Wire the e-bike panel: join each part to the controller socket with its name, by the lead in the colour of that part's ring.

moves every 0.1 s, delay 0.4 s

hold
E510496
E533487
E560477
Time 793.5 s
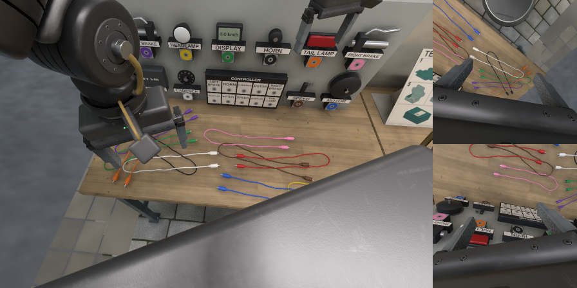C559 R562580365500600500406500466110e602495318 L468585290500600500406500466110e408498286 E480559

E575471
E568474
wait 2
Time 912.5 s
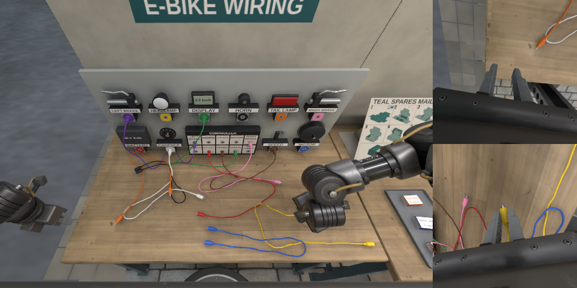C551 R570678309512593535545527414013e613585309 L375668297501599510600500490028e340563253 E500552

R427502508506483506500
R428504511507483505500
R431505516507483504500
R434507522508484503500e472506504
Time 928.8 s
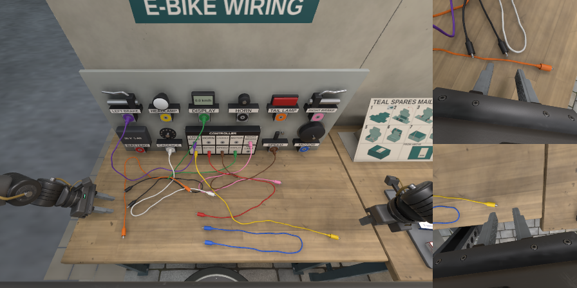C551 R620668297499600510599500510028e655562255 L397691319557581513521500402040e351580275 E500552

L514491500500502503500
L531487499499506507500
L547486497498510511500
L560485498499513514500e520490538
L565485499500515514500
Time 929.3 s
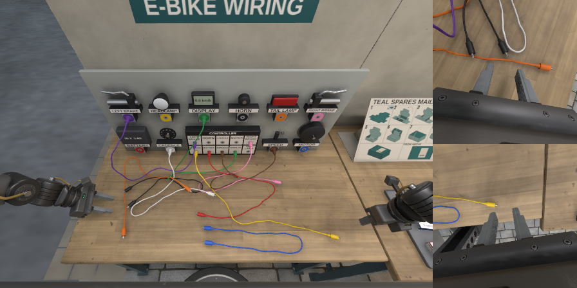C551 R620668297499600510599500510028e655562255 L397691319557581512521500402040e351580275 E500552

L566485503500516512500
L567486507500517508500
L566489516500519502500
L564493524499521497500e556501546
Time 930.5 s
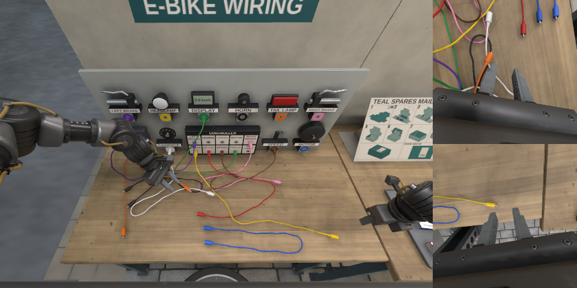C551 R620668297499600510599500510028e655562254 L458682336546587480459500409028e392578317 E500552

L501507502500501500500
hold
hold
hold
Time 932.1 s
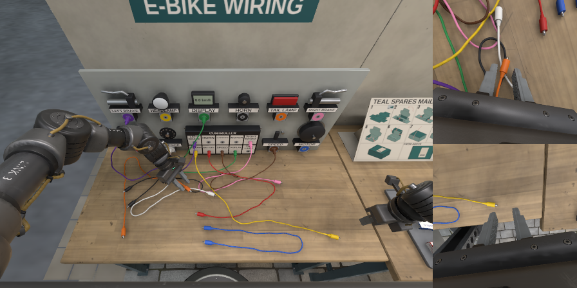C551 R620668297499600510599500510028e655562254 L465696341545586476452500412028e410589319 E500552

hold
L500500500500500501472
hold
L500500500500500500500
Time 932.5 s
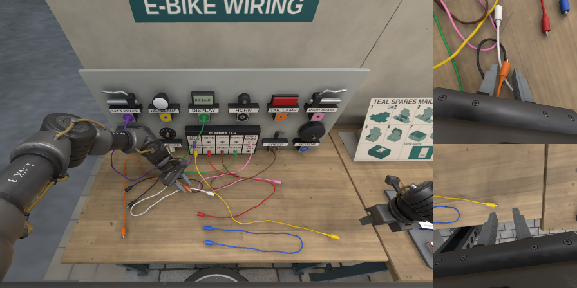C551 R620668297499600510599500510028e655562254 L466698341545586476452500412028e411591319 E500552

hold
hold
hold
hold
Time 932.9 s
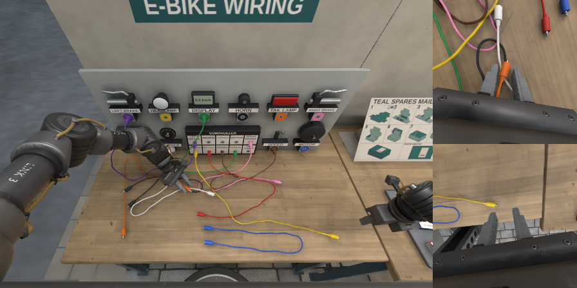C551 R620668297499600510599500510028e655562254 L467698341544586476452500412026e412591319 E500552

hold
L500494500
L500488498501497501500
L499481495501489504500
L499477490501481506500
L499476487502473509500
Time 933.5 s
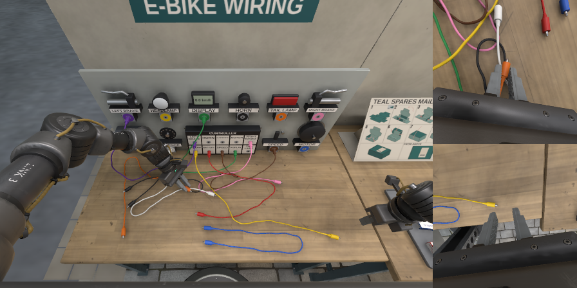C551 R620668297499600510599500510028e655562254 L467698341545586476452500412014e412591319 E500552

L499480484502467512500
L499484483501463514500
L499488484499462513500
L499491486498461511500
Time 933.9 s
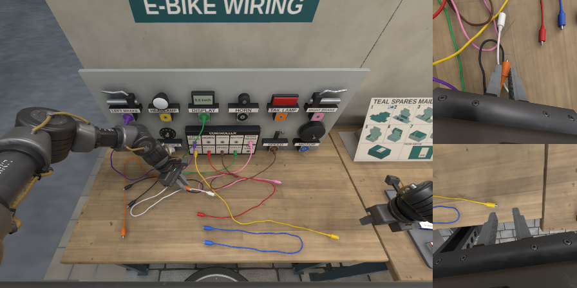C551 R620668297499600510599500510028e655562254 L467691338543589485468499405014e403586318 E500552

L498493488497459508500
L497493491498458503500
L495493493500457500500
L493493496503456497500
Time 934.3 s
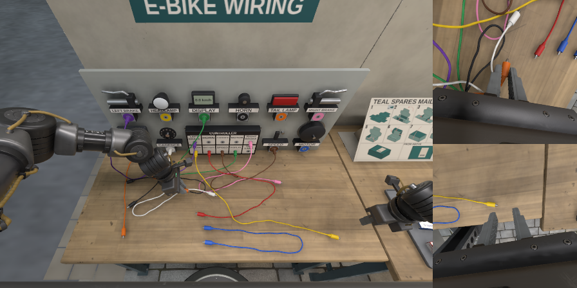C551 R620668297499600510599500510028e655562254 L466685332528596504519498402014e396584316 E500552

L491493499507456496500
L489494502510458496500
L488494503511461496500e506509498
L489494503510467497500
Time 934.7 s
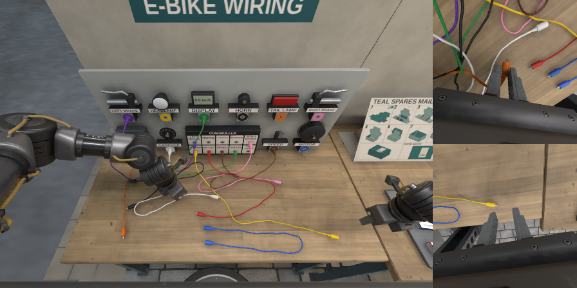C551 R620668297499600510599500510028e655562254 L464682329519597516570498429014e395587315 E500552

L490496502507474499500
L493498501504483500500
L496499500502490501500
L498500500501495501500
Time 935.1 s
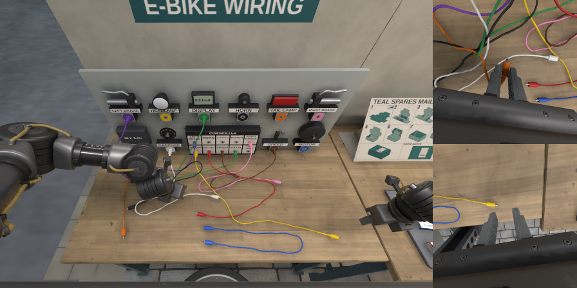C551 R620668297499600510599500510028e655562254 L460679329509592537597499478014e395591313 E500552

L499500500
hold
hold
hold
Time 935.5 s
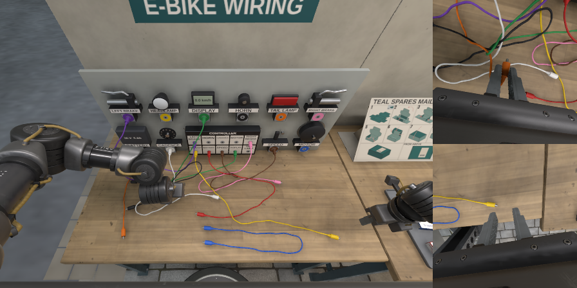C551 R620668297499600510599500510028e655562254 L458678330501590544600500499014e399593314 E500552

hold
hold
L499500499
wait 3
B500500497
B500500486
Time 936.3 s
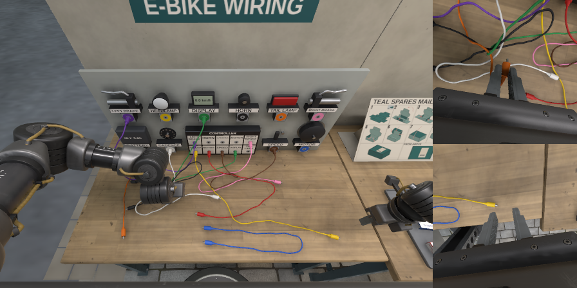C551 R620668297499600510599500510028e655562254 L457678330500590544600500500014e401593315 E500552

L500500499 B500500471
R502500498 L501500499 B500500455
L502499499 B500500443
B500500434
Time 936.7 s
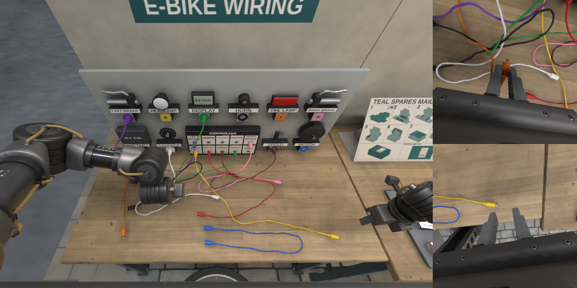C551 R620668297499600510599500510028e655562254 L457678330500590544600500500014e401593315 E500552

L502499500 B500500429
R500500499 B500500426
B500500427
B500500433
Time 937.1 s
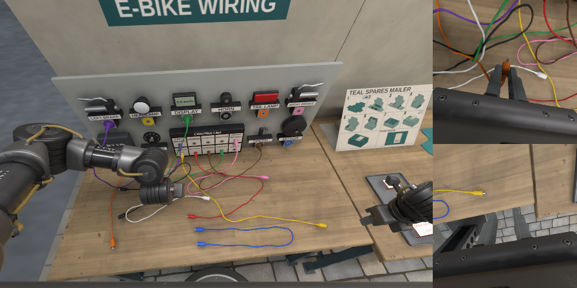C551 R620668297499600510599500510028e656562254 L458679329500590544600500500014e401593314 E500552

B500500440
B500500451
L499500500 B500500465
R498499501 L498500500 B500500481
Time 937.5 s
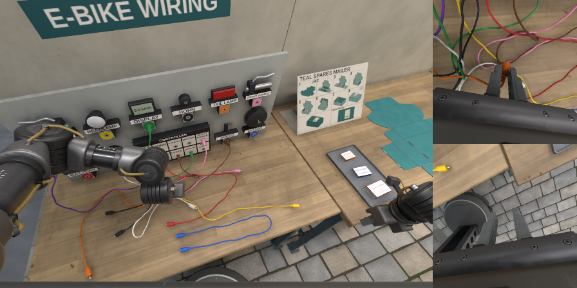C551 R620668296499600510599500510028e655562254 L458678330500590544600500500014e401593315 E500552

hold
R498499502 L498500500
hold
hold
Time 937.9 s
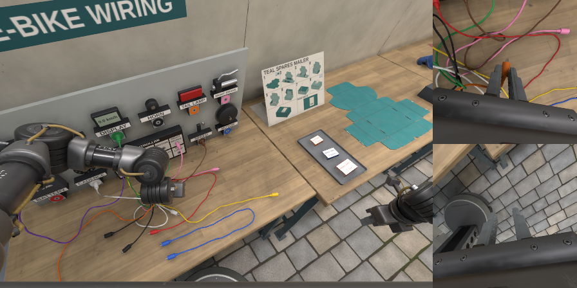C551 R620668297499600510599500510028e655562254 L457678330500590544600500500014e401593315 E500552

hold
hold
hold
hold
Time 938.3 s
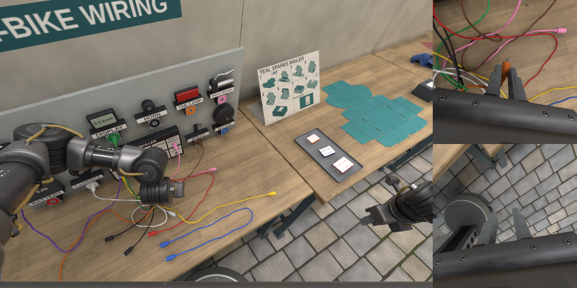C551 R620668297499600510599500510028e656562254 L457678330500590544600500500014e401593315 E500552

L506501502500498499500
L515503504500495498500
L528506512500490497500
L535510521501486497500
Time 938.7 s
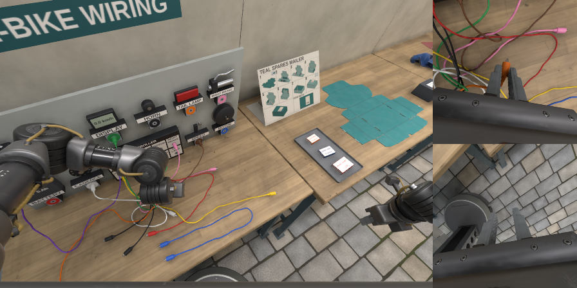C551 R620668297499600510599500510028e655562254 L457678330500590544600500500014e400593315 E500552

L532512533506483499500
L521513543511481502500
L501510549514481506500
L485508552516483510500
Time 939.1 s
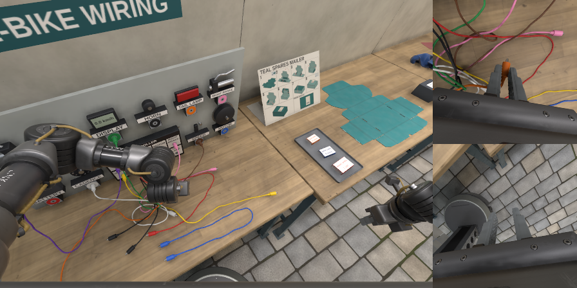C551 R620668297499600510599500510028e656562254 L463680332499590544600497507014e407595316 E500552

L472508552515486511500
L467509550513489511500
L468511544509493508500
L473512537505496506500
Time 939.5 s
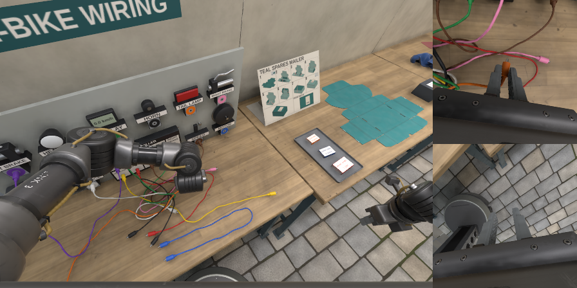C551 R620668297499600510599500510028e655562254 L471685348485584552595498531014e425600317 E500552

L481510527503498503500
L489506517
L495503507
hold
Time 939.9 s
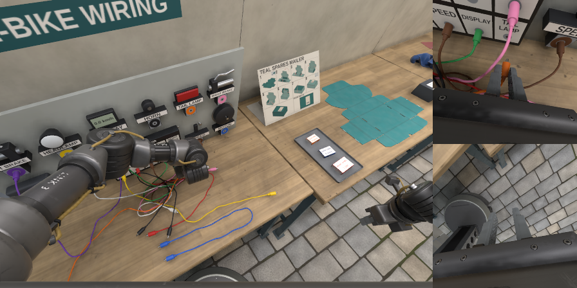C551 R620668297499600510599500510028e655562254 L460689367465571561588504546014e433601317 E500552

hold
L499500501
hold
hold
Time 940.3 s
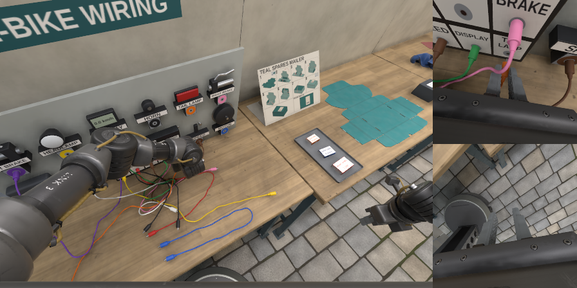C551 R620668297499600510599500510028e655562254 L455692375462568562587505548014e435601317 E500552

hold
hold
L498500503
L496500507
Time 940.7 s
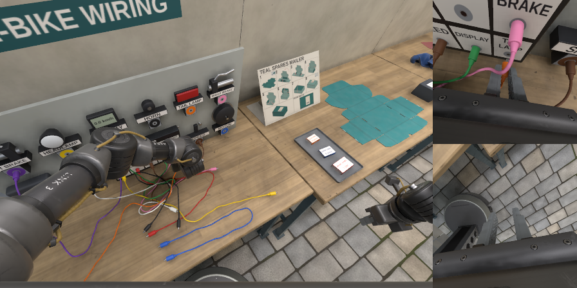C551 R620668297499600510599500510028e655562254 L454692375462568562588505548014e434601317 E500552

L495500509
L496500508
hold
hold
hold
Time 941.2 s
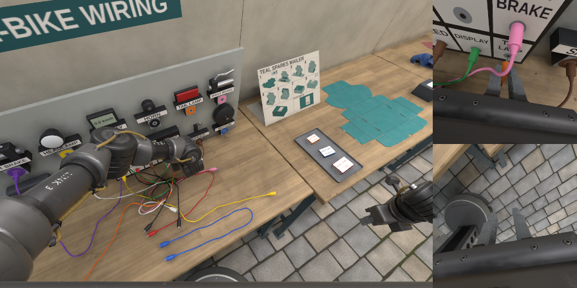C551 R620668297499600510599500510028e655562254 L454692377462568562587505548014e434601317 E500552

hold
L497500504
L496500506
L496499506
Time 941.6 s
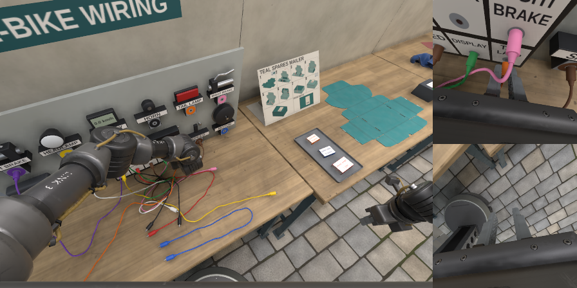C551 R620668297499600510599500510028e655562254 L453692378462569562588505548013e434600318 E500552

hold
hold
L495500506
L494500507
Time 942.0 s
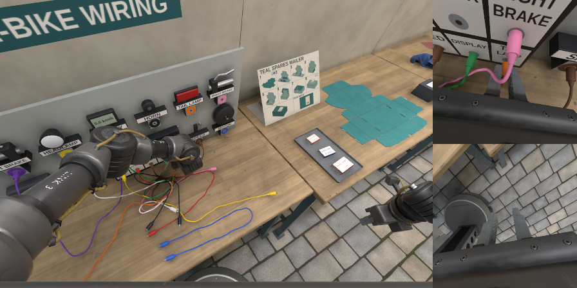C551 R620668297499600510599500510028e655562255 L453692379462569562588505548013e434600318 E500552

L493500509
L492500511
L491499513
L491499512
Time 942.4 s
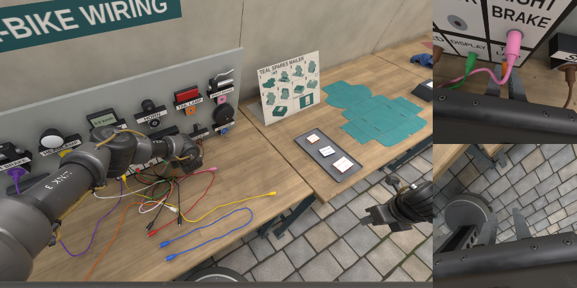C551 R620668297499600510599500510028e655562255 L453692379462569562588505548013e434600318 E500552

L491499513
L489500515
L489500516
hold
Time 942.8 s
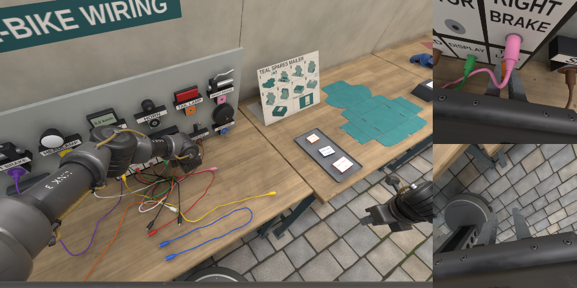C551 R620668297499599510599500510028e655562255 L452692380463570561588505548013e434600318 E500552

hold
hold
hold
L494500507
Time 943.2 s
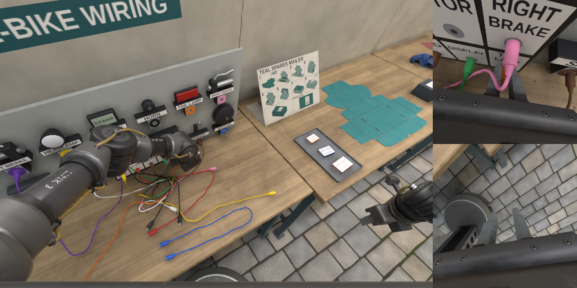C551 R620668297499599510599500510028e655562255 L451692382463570561588505548014e434600319 E500552

L495500504503500501500
L496500503
L496500503502500501500
hold
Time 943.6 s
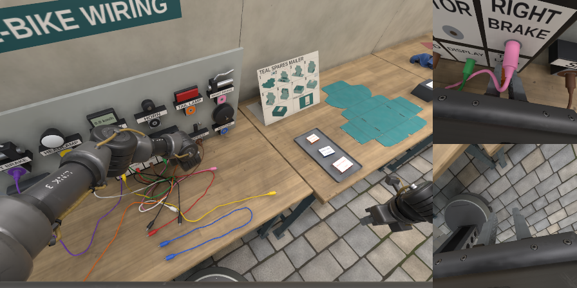C551 R620668297499599510599500510028e655562255 L451692382463570561588505548013e434600319 E500552

hold
hold
L496500505501499501515
L495500506
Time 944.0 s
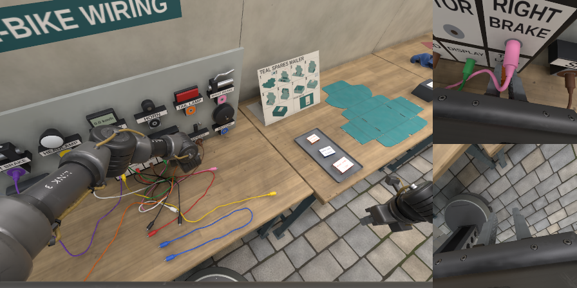C551 R620668297499600510599500510028e655562254 L452692381462568562588505548013e434600318 E500552

hold
L497501503
L501498500e502496502
L504494494
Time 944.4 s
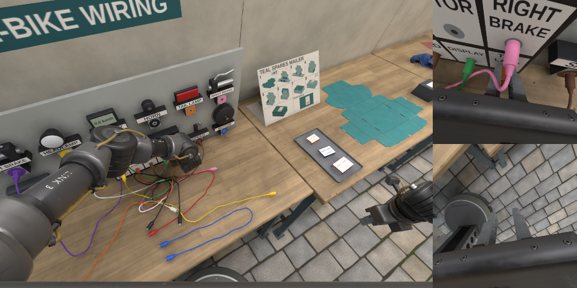C551 R620668297499599510599500510028e655562255 L452692382462568563588505548014e434600318 E500552

L510489483
L515484473499501500500
L520482467498502498500
L522482465496504496500
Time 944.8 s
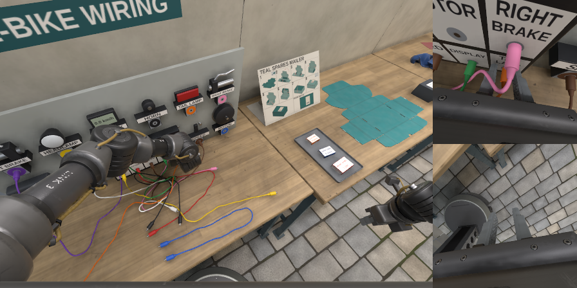C551 R620668297499600510599500510028e655562254 L451691381461567563587505549028e435599318 E500552

L523487464495505495500
L522491466495505495500
L521494469496503496500e507504498
L516494474e521492504
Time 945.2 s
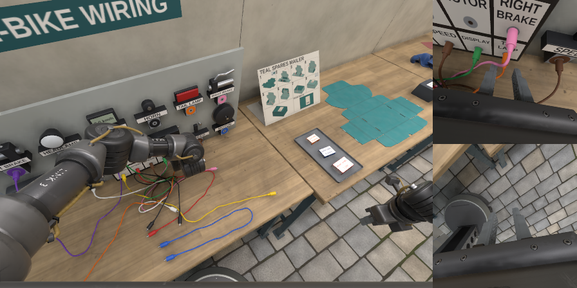C551 R620668297499600510599500510028e655562254 L458685371464569563588504547028e432598319 E500552

L512495481e526484507
L506496489e522483507
L502499495e513490504
hold
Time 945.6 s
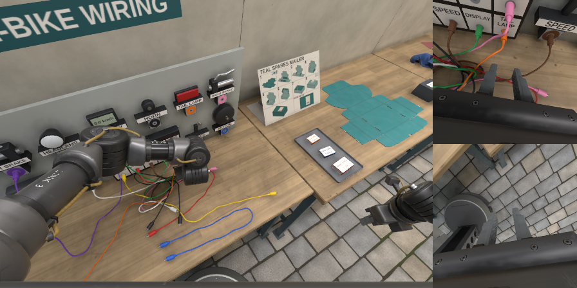C551 R620668297499600510599500510028e655562254 L466681358472575560591501541028e431599318 E500552

hold
hold
hold
hold
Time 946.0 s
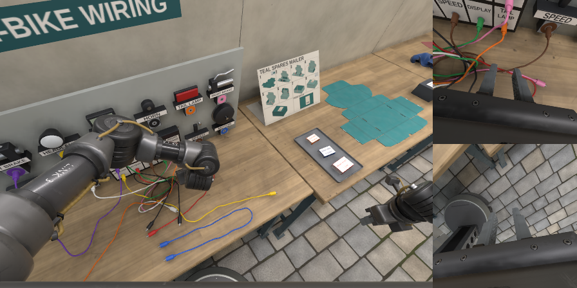C551 R620668297499600510599500510028e655562254 L468680353472575560591501541028e438594320 E500552

hold
L501499500
hold
hold
